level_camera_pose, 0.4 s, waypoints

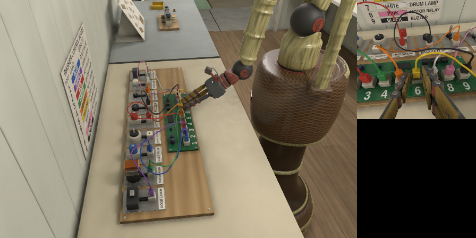R 22 740 1044, -82 57 -4, -4 1 100, 27. Base. Camera 807, -1 62 79, 100 1 0
R506685511418557496496501600027 B500500500

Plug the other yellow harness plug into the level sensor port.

R520673517418556513533526591027
